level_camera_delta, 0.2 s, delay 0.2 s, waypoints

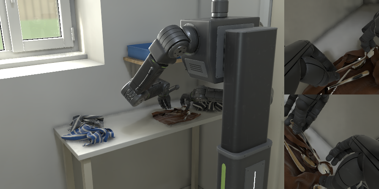R 227 569 1653, -9 90 43, -39 -43 81, 28, tips 12 19 104, 19 60 106, 5 60 105, -8 34 56, -18 32 50. L 139 566 1641, 33 94 11, 18 5 -98, 0, tips 13 -36 104, 14 -46 105, 4 -43 105, -11 -39 102, -23 -40 91. Base. Camera 1420, -1 29 96, 100 3 0

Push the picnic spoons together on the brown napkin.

R504505520489498497498t500501500i500499500m500500500r500500500l500500500 L500500500500500500500t500481492i503516493m500505498r500500500l500500500 B500500500
